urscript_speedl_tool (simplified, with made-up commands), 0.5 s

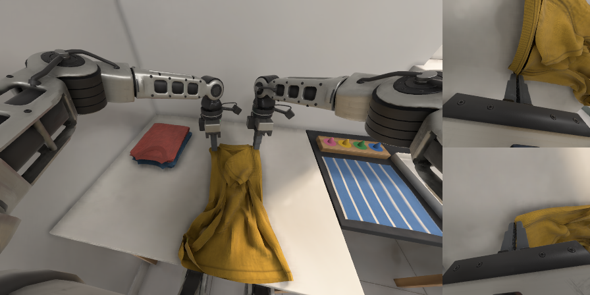R 132 384 401, -1 99 -15, 5 -15 -99, 4. L -26 383 392, 3 99 -15, 5 -15 -99, 3. Base. Camera 436, 0 70 71, 100 0 0

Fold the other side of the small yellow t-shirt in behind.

right: speedl(in_tool([-0.001, 0.010, -0.027, 0.04, -0.02, 0.00]), a=5)
right: rq_move(240)
left: speedl(in_tool([0.002, 0.010, -0.025, 0.04, -0.02, 0.01]), a=5)
left: rq_move(255)
set_base([0.000, 0.000, 0.000])
